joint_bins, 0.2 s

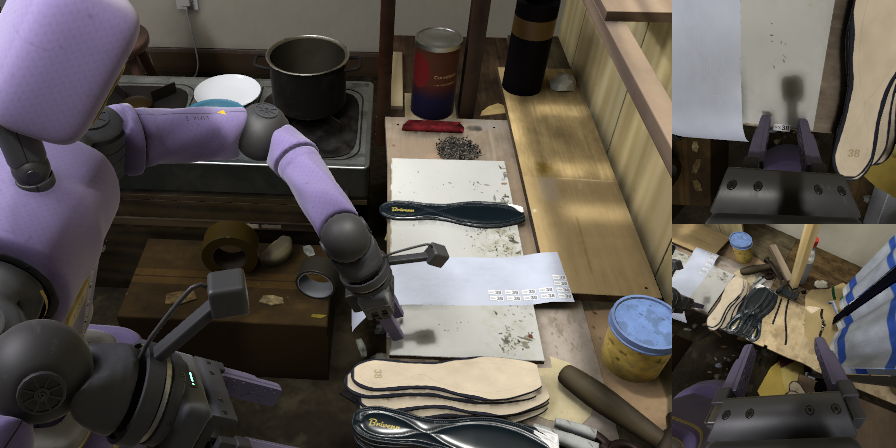R joints 83 85 -19 127 -89 79 10, 408 -248 328, 78 20 -59, 42 -87 25, 68. L joints 96 36 -92 94 56 -70 -115, 513 107 32, 41 1 -91, 0 -100 -1, 30. Torso joints 53. Camera 475 -520 779, -6 74 -67, 100 7 -1

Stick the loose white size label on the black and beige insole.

128 128 128 128 128 128 128 255 122 139 124 154 89 132 155 113 128
